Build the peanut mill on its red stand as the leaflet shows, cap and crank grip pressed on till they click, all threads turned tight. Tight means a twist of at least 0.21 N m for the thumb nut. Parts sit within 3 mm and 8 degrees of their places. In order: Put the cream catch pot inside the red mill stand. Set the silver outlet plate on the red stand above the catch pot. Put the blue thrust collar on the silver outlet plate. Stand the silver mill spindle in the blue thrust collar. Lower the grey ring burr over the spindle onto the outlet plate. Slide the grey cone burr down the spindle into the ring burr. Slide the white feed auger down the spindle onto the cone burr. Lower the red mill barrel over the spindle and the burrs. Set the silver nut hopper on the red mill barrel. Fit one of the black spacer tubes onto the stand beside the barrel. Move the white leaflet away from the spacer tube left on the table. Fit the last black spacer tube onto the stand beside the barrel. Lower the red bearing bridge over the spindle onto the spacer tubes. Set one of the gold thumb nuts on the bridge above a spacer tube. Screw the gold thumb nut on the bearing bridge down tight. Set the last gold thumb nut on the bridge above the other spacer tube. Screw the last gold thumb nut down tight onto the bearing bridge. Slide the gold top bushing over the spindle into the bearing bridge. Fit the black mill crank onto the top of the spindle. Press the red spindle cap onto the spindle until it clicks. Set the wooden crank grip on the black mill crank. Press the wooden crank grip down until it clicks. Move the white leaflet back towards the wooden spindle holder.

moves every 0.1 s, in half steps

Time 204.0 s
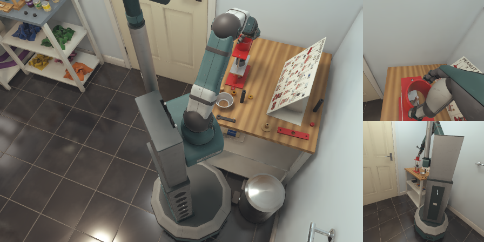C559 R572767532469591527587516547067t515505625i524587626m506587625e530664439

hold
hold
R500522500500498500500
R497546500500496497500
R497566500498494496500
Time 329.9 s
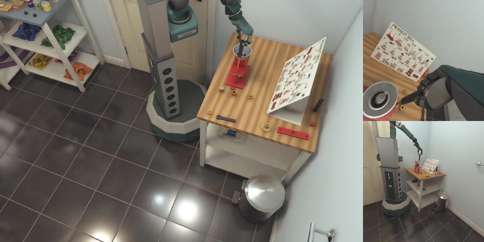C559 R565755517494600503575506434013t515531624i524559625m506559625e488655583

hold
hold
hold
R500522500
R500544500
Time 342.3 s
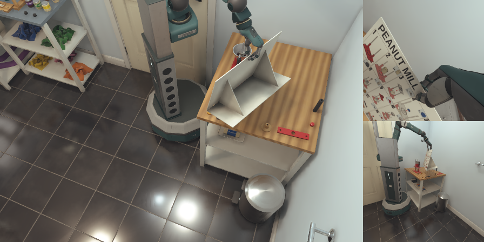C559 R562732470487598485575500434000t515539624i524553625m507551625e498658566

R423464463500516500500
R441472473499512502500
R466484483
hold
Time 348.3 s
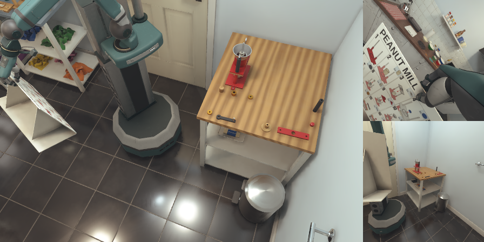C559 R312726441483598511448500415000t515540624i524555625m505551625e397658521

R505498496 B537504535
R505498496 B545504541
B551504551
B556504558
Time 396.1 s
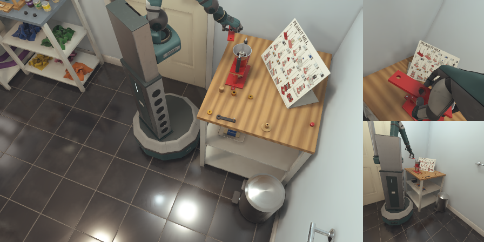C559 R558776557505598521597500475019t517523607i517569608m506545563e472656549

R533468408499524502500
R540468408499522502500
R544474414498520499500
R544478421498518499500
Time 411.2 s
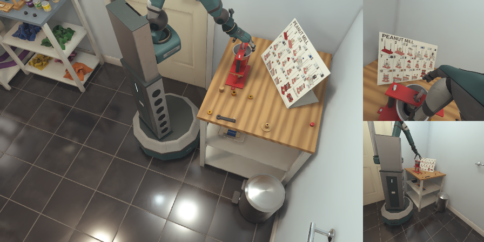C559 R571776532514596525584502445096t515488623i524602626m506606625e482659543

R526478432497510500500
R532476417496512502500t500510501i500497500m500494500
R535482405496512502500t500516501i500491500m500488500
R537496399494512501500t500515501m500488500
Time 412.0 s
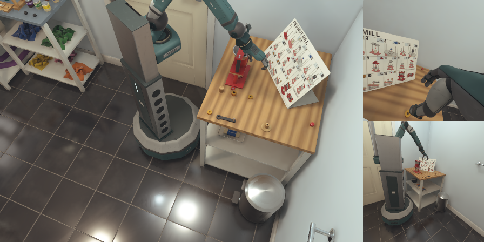C559 R585777497514597518575501433058t515513624i523587626m506585625e495666531

R521582432496506499500t500503500i500491500m500495500
R515592447497504500500t500502500m500496500
R510602465497502500500i500499500m500499500
R505608479t500508499i500497499m500495499
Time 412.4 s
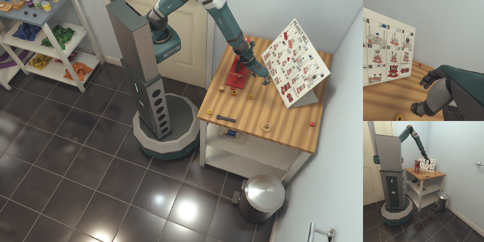C559 R589795486514598516573501431048t515516624i523578626m506578625e508677522

R500610490t500502500i500498500m500498500
R498608496t500499500i501500500m500500501
R491602506i500501500m500502500
R484590516i500501500m500501500
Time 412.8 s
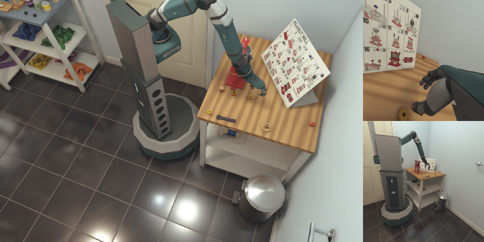C559 R589817485514598515573500431045t515517624i524577625m506577626e518691516

R474564526500498500500
R472540529
R479522519
R493514507
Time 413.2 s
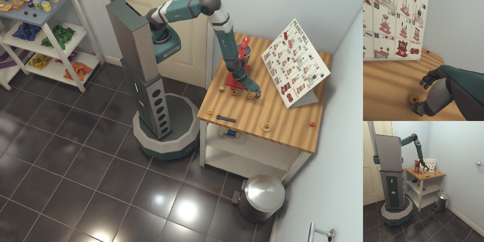C559 R584827490514598515573500432046t515517624i524578625m506577625e522696515

R499508502
R502506501
hold
R500502500
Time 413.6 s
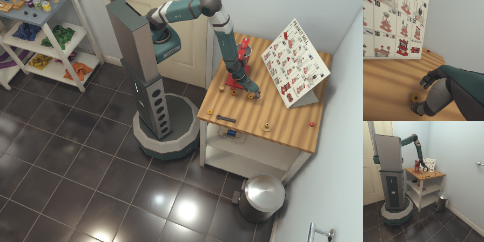C559 R584829490514598515573500432046t515517624i524578625m506577625e522697515

R500500500498500499500
hold
R500500500500500500500
R500502500
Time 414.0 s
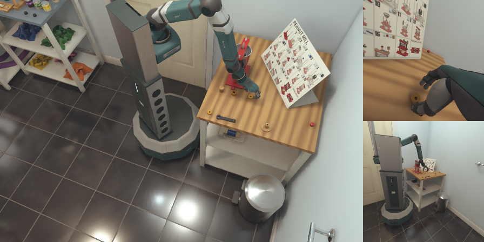C559 R584829490514598515573500432046t515517624i524578625m506577625e522697515

R500516500
R498530499
R498536499
R501532498
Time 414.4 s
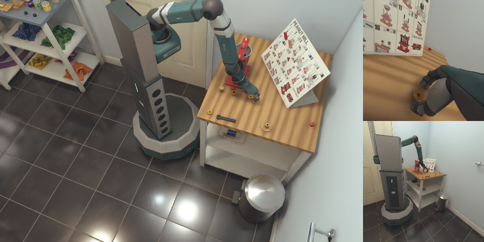C559 R584835490514598515573500432046t515517624i524578625m506578625e524701514

R500520500
hold
hold
Rt500505500i500495500m500495500
hold
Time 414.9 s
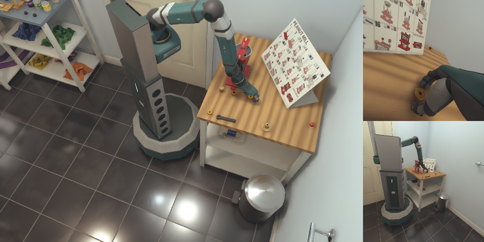C559 R584836490514598515573500432044t515517624i524577625m506577625e525703513

Rt500505500i500495500m500495500
Rt500504500i500495500m500495500
Rt500504500i500495500m500495500
Rt500504500i500495500m500495500
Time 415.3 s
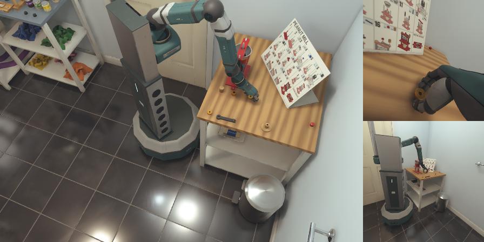C559 R584836490514598515573500432032t515523624i524570625m506570625e525703513

Rt500504500i500495500m500495500
Rt500504500i500495500m500495500
Rt500504500i500495500m500495500
Rt500502499i500499499m500499499
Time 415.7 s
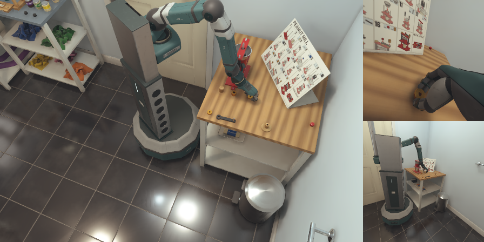C559 R584836490514598515573500432025t515525625i524565626m506565626e525703513

Rt500508498i500498499m500497498
Rt501513497i499496499m500495498
Rt501513497i499495499m500494498
Rt501513497i499493498m500493498
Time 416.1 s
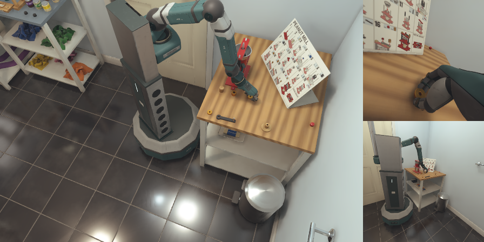C559 R584836490514598515573500432023t516527624i524565625m507565625e525703513

hold
hold
R512482486
R523462477500502500500
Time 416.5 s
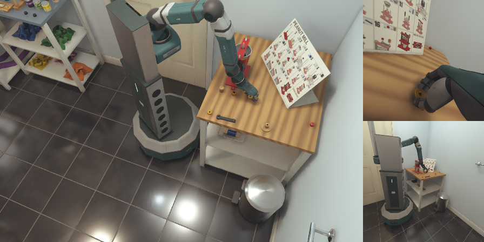C559 R584836490514598515573500432023t515527624i524564625m507565625e525703513

R529434476
R524414490500500500500
R523404519500494500500
R521406549500490500500
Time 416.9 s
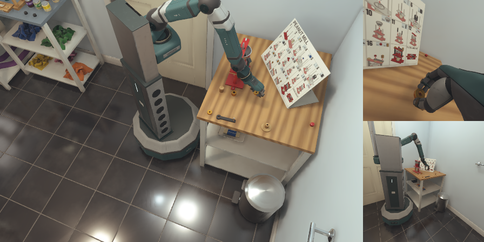C559 R590819488514598515574500432023t515527624i524564625m507565625e520692516

R523410568500486500500
R524414576500484500500
R524418581500484500500
R520420583502484501500
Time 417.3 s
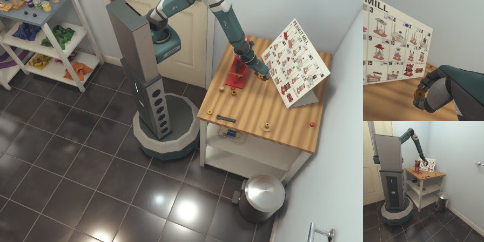C559 R594802502513598516580499441022t515527624i524564625m507565625e514680527

R510420586502484501500
R500422590500484500500
R486428593500482500500
R475434595500482500500
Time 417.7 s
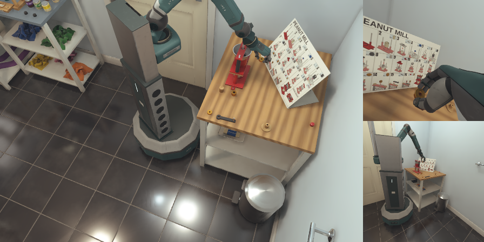C559 R594786519511598517587499450022t515527624i524564625m507565625e504670536

R463440594502484501500
R454444592502484501500
R446450589502484501500
R443458584502484501500
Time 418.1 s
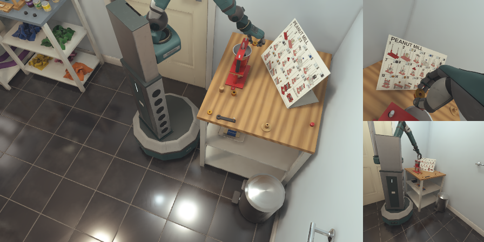C559 R585774537508598519592500461022t515527624i524564625m507565625e490662544

R450468570500486500500
R462478554500488500500
R480492532
R494504515
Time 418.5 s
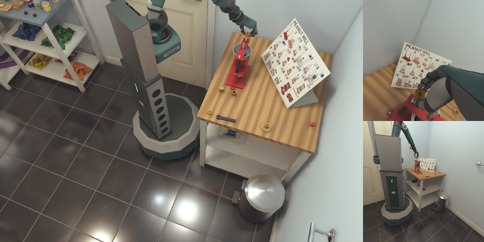C559 R577769548507598519595499468022t515527624i524564625m507565625e481659547

R501510506
R500508503
hold
R500500500
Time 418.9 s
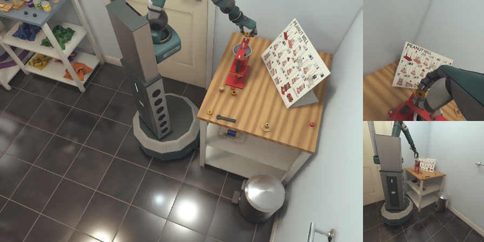C559 R577771549507598520595500468022t515527624i524564625m507565625e482659547

hold
hold
R500512500
R500522500
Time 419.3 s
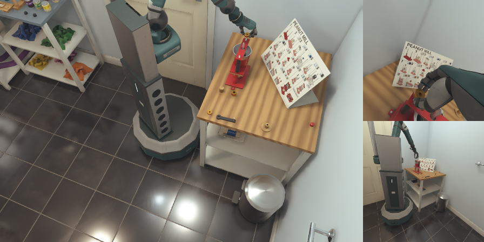C559 R577772548507598520595500468022t515527624i524564625m507565625e483659547

R500526500
R500522500
R500518500500500500500
R500516500
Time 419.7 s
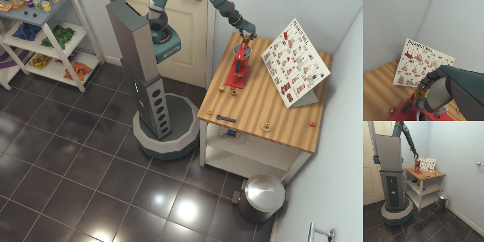C559 R577777548507598520595500468022t515527624i524564625m507565625e486660547

Rt502513497
hold
R499500502
hold
Rt502510498i499496499m499494498
Rt501503499i500499499m500498499
Rt500499500i500501500m500501500
Rt500497500i500503500m501503500
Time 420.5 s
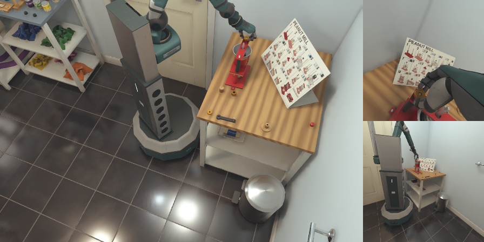C559 R577778548507598520595500468024t515526624i524565625m507566625e487661547

Rt500495500i500505500m500505500
Rt500488500i500512500m500513500
Rt500491500i500510500m500511500
Rt500495500m500506500
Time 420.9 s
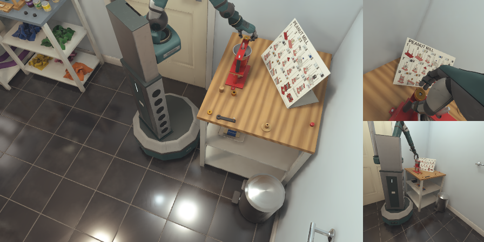C559 R577778549507598520595500468041t515519624i524574625m507575626e487661547

hold
hold
R500500500499498502500
R502500501493490503500
R502500501486480502500
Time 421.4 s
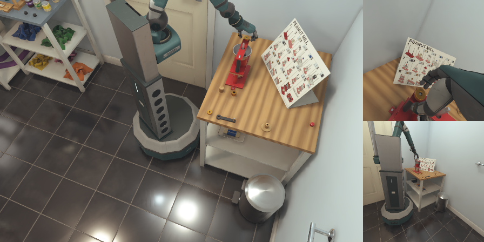C559 R577778549505598518596500471047t515516624i524577625m507578626e487661547

R500498503480472503500
R500498503478470504500
R500500503480472503500
R503500507483476503500
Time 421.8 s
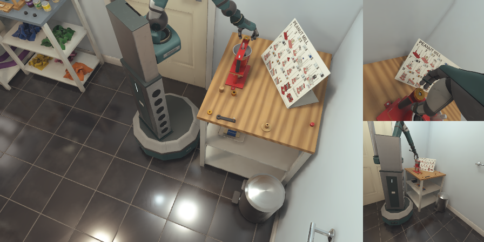C559 R577778548501600504600500490047t515516624i524577625m507578626e488661547

R500500524490480503500
R495502538496486502500
R482502529500492500500
R470500511
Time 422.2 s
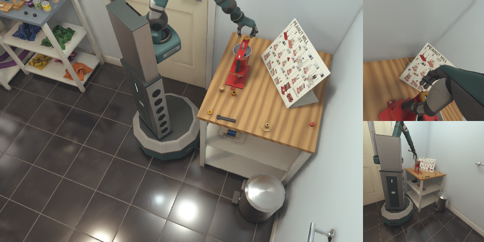C559 R576778553499600500600501501047t515516624i524577625m507578626e487661549

R479498492501502498500
R491500481500506500500
R498502479m499496499
R495500477500506500500m498494499
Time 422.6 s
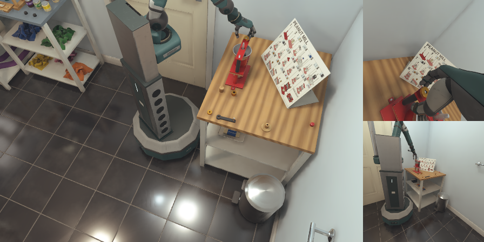C559 R573778551500600500600500499049t515516624i524577625m508582626e485660548

R493500478
R497502480500506500500m499491498
R498502479500506503500m499490498
R497500473500506503500i499496500
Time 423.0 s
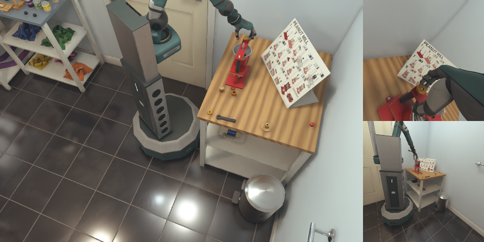C559 R573778548500600500600500496049t515516624i525581625m506579625e485660548

R491500471500506500500i498494500m500493498
R487500474500506500500i498493500m500497500
R507502483i498491500m501503501
R529502501500500500500i499490500m501505501
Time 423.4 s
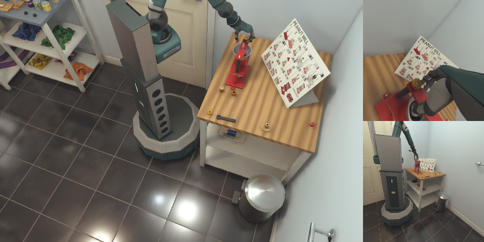C559 R573778544500600500600500492045t515516624i523579626m506573625e485660547

R531502539500490500500
R515500569500482500500i501500500
R488498558500486500500i501504500
R471498524
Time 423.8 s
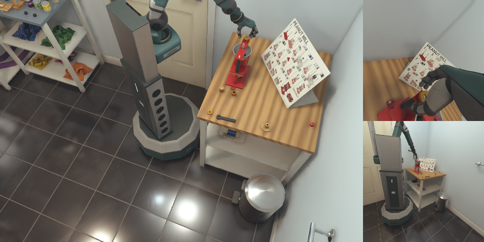C559 R576778553500600500600500501045t515516624i524575626m507577625e487661549

R479500495500502500500
R493500483500504500500
R498502479500506500500m499497500
R493500478500506500500m498495500
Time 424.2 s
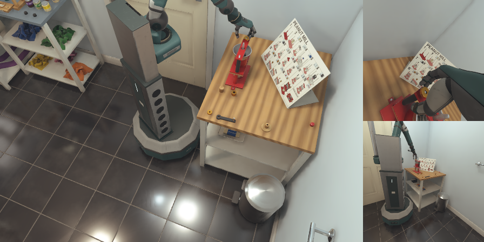C559 R573778551500600500600500499048t515516624i524577626m508582625e485660548

R493500478m498494500
R497502480500504500500m498492499
R498502479502506501500m499491499
R496502475502508501500i499496500m500492499
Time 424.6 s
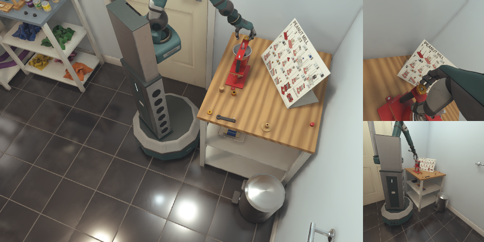C559 R573778548500600500600500496049t515516624i525581626m505579626e485660548

R489502470m500494499
R488502472499506502500i498493499m500498499
R507500483i498491499m501503500
R529500501500500500500i499490499
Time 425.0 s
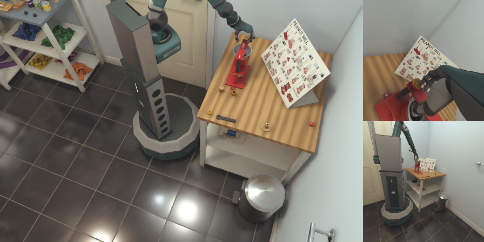C559 R573778544500600500600500492046t515516624i523579625m506574625e485660547

R529500538500490500500m501503501
R515502569500482500500i501500500m500502500
R488500558500486500500i500503500m500501500
R473500525i500504501
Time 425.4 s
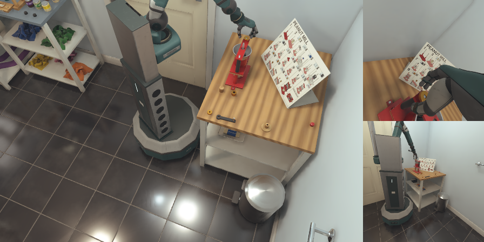C559 R576778553500600500600500501045t515516624i524575625m507577625e487661549

R477498494500502500500
R493500483500504500500
R498502479500506500500
R495500477500506500500m499495499
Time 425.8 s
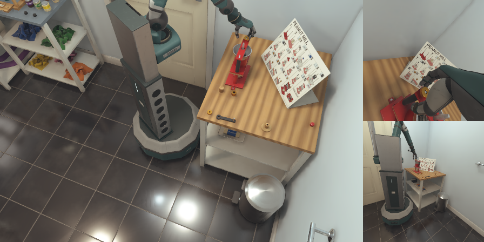C559 R573778551500600500600500499048t515516624i523577626m507582626e485660548

R493500478m498494499
R496502482500504500500m498492499
R498502479500506500500i500497499m499491499
R495500472502508501500m500491499
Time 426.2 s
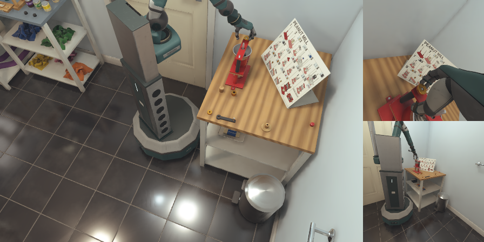C559 R573778548500600500600500496049t515516624i525581626m506579626e485660548

R489500470i499494499
R487500474499506502500i498492499m500498499
R507500483i498490499m500503500
R530500499500500500500i499490499m500504501
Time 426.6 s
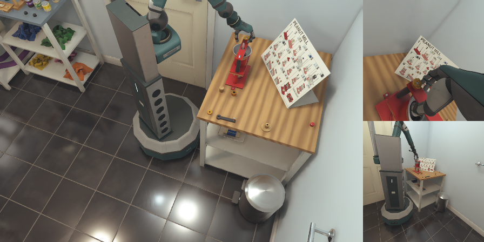C559 R573778544500600500600500492046t515516624i524579625m506574624e485660547

R531502539500490500500i500492500
R514502571500482500500i500500501m500502500
R488498558500486500500i500503501
R472498526i500504500
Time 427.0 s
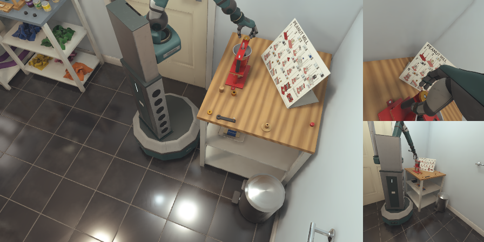C559 R576778553499600500600501501045t515516624i523574625m506577625e487661549

R477500505
hold
hold
Rm500496500
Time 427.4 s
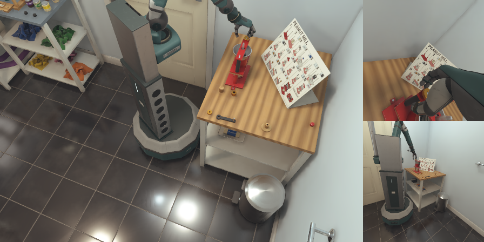C559 R573778554500600500600500501047t515516624i523577625m506580625e485660549

R500500497
R501500488500502500500m500495500
R501500481500504500500
R497500476500506500500m500495499
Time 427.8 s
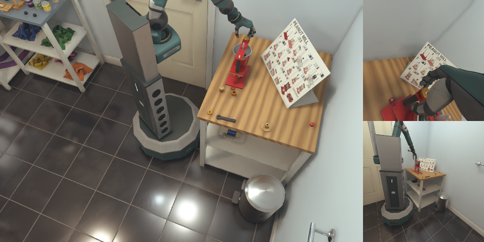C559 R573778552500600500600500500048t515516624i523577625m507581626e485660549

R494500474500506500500m499493499
R493500478500506500500
R495502479m499490498
R496502478500506500500m499489498
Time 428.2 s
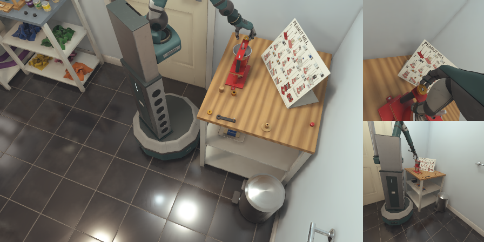C559 R573778548500600500600500497049t515516624i524580625m507580626e485660548

R494500474500506500500
R488500472499506502500i499495500m500492498
R487500474499506502500i499493500
R507502483i499491500m500504501
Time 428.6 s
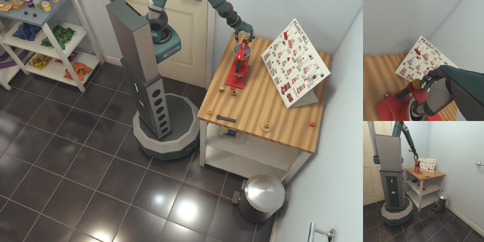C559 R572778544500600500600500492045t515516624i524582626m506571624e485660547

R529502501500500500500i499490500m500506502
R531500539500490500500m500506501
R515500569500482500500i500500499
R488498558500486500500i500503500
